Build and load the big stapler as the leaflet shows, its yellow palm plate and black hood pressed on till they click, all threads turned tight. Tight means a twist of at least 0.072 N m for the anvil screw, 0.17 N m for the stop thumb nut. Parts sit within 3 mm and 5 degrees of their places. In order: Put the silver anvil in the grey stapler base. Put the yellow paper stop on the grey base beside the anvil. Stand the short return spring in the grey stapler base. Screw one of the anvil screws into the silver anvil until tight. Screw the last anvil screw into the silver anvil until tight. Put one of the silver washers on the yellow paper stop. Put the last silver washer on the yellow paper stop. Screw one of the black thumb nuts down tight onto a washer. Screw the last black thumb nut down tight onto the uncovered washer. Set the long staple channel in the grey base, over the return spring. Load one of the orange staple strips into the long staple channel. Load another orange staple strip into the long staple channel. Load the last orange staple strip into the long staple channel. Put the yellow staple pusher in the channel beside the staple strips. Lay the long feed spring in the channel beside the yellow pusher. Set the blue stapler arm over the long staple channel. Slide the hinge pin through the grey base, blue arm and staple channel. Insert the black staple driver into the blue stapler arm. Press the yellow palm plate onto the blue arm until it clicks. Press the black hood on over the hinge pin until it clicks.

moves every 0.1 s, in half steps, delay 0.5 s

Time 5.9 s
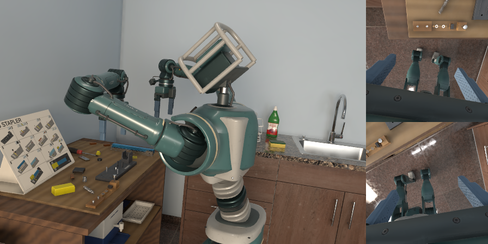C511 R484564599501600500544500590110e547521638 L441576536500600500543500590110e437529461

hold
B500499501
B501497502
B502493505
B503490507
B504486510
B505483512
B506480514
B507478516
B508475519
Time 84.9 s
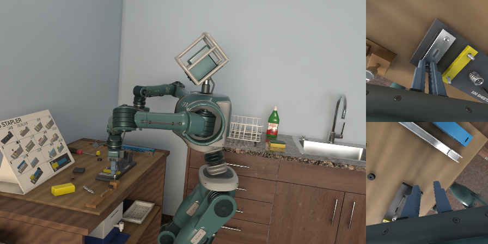C511 R445603685500600500585500553025e495546741 L431637594499600500498500600008e453556527

L500498500500522500510
L500498500500504500508
hold
hold
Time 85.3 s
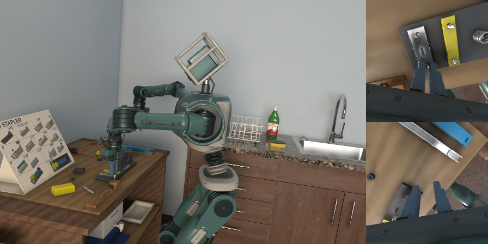C511 R445603685501600500585500553025e495546741 L431637594500600500573501569008e453557527

hold
hold
L500502500500454500500
L500502500500408500500
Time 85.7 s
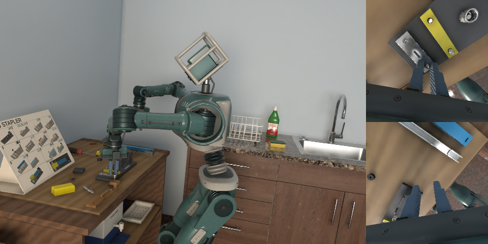C511 R445603685500600500585500553025e495545741 L431637594500600500589500545018e453557527

L500500500500390500500e500498500
L500498500500390500500
L500500500500390500500
L500500500500390500500
L500500500500390500500e500498500
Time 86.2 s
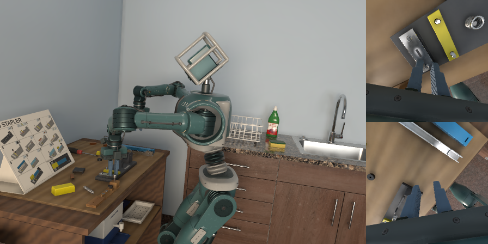C511 R445603685500600500585500553025e495545741 L431637594500600500576500565016e453557527

L500500500500390500500
L500500500500390500500
L500500500500390500500e500500500
L500500500500388500500
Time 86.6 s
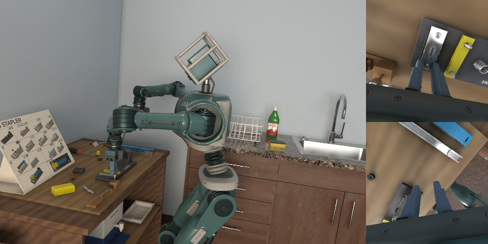C511 R445603685500600500585500553025e495545741 L431637594500600500503500600016e453557527

L500500500500388500500
L500500500500390500500e501494498
L500500500500390500500
L502500501500390500500
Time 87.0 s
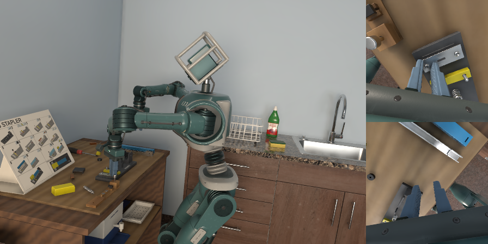C511 R445603685500600500585500553025e495545741 L431637594499600500428500570016e453557527

L500498500500390500500
L500500500500390500500
L500500500500390500500
L500502500500390500500
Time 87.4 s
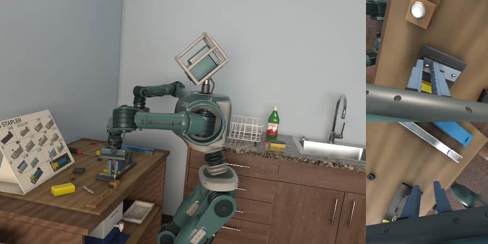C511 R445604685501600500585500553025e495546741 L431637594499600500400499493016e453557527

L500500500500390500500
L500500500500390500500e500494500
L500500500500390500500
L500500500500390500500
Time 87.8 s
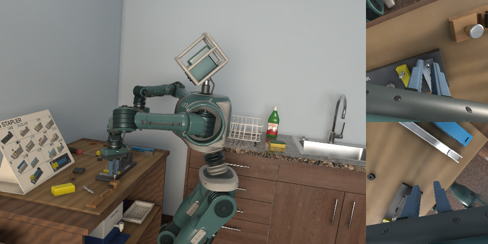C511 R445603685500600500585500553025e495546741 L431637594499600500438499421016e453557527

L500500500500390500500
L500500500500390500500
L500500500500388500500
L500500500500388500500e500498500
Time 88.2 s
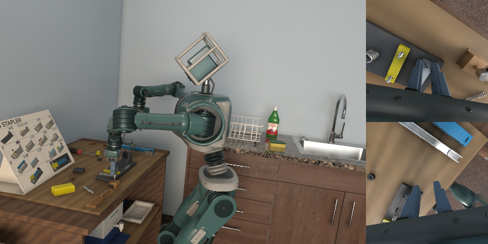C511 R445603685500600500585500553025e495546741 L431637594499600500516500401016e453557527

L500500500500398500484
L500500500500436500500
hold
hold
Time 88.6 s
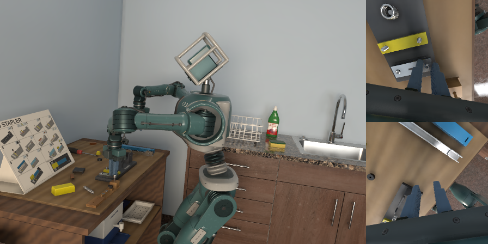C511 R445603685500600500585500553025e495546741 L431637594499600500584501446016e453558527

hold
hold
L500500500498546499500
L500500500498592499500
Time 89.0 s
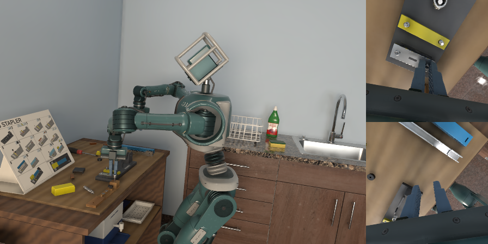C511 R445603685500600500585500553025e495546741 L431637594499600500600501503008e453558527

L500500500500610500500e500496500
L500500500501610498500
L500500500500610500500
L500500500500610500500
L500500500500610500500e500498500
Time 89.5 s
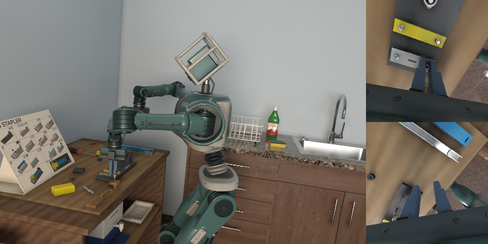C511 R445603685500600500585500553025e495546741 L431637594499600499598500479008e453558527

L500500500500610500500
L500500500500612500500
L500500500500610500500
L500500500500610500500e501492498
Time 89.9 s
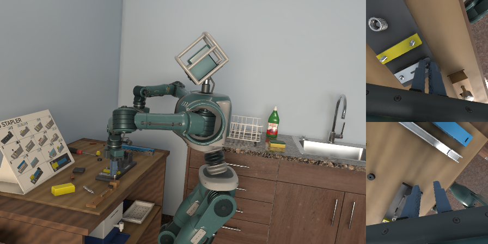C511 R445603685500600500585500553025e495545741 L431637594499600499551500414008e453558527

L500500500500610500500
L500500500500612500500
L500500500500610500500
L500500500500610500500
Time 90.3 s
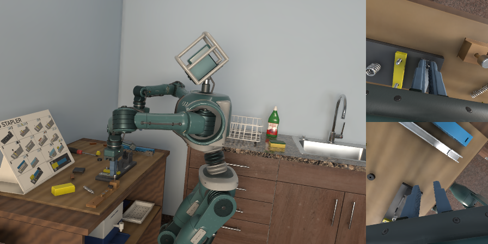C511 R445603685500600500585500553025e495545741 L431637594499600499470499405008e453558527

L500500500500610500500e500494500
L500500500501610498500
L500500500500610500500
L500500500500610500500
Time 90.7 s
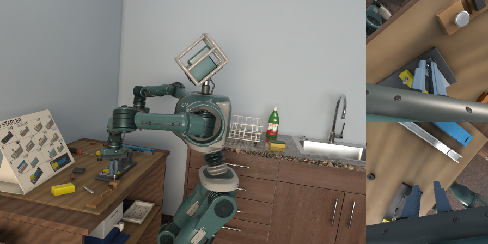C511 R445603685501600500585500553025e495546741 L431637594499600499409499459008e453557527

L500500500500610500500
L500500500500610500500e500496500
L500500500500612500500
L500500500500612500500
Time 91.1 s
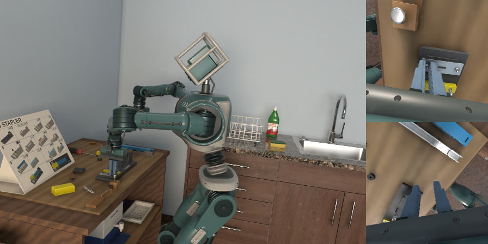C511 R445603685500600500585500553025e495546741 L431637594499600500408500539008e453557527

L500498500500610500500
L500498500500610500500e500496500
L500498500500610500500
L500498500500610500500
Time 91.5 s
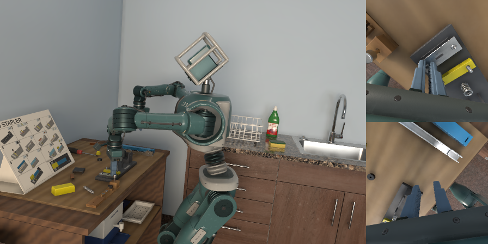C511 R445603685500600500585500553025e495546741 L431637594499600500468500595008e453557527

L500498500500602500500
L500498500500566500500
L500498500500524500510
L500498500500504500508
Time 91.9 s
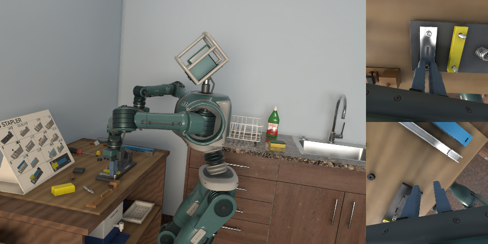C511 R445603685500600500585500553025e495545741 L431637594500600500548500587008e453557527

hold
hold
hold
hold
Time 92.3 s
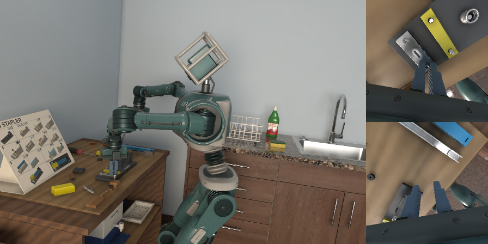C511 R445603685500600500585500553025e495545741 L431637594500600500589500545008e453557527

L500500500500452500500e499492504
L500500500500406500500
L502500501500390500500
L500500500500390500500
L501502498500390500500
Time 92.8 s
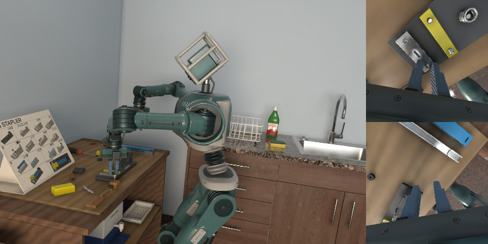C511 R445603685500600500585500553025e495545741 L431637594500600500590500544016e453557527

L500500500500390500500
L500500500500390500500
L500500500500390500500
L500500500500390500500e500494500
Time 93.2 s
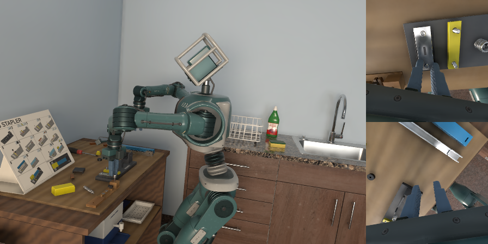C511 R445603685500600500585500553025e495546741 L431637594499600500543501590016e453556527

L500500500500388500500
L500500500500388500500
L500500500500390500500
L500500500500390500500
